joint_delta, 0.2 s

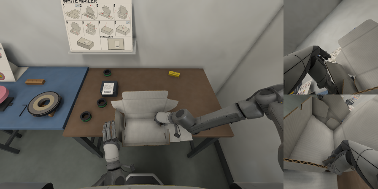R joints 55 48 -114 100 -21 -24 76, 487 -122 19, 21 -8 -97, 38 92 0, 0, tips 17 39 134, 24 51 134, 6 53 133, -11 55 130. L joints -17 22 -47 89 -122 -73 138, 390 147 132, 95 12 -28, -26 -16 -95, 104, tips 9 11 132, 25 -111 135, 6 -113 135, -12 -113 131. Torso joints 887. Base. Head 0 52. Camera 124 1 780, 62 0 -78, 0 -100 0

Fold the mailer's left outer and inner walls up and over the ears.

R479492509473488513500500t504532486i496486493m500496498r500499500 L493486502521524523500500t500499500i500498499m500500500r500501500 T498 E500500
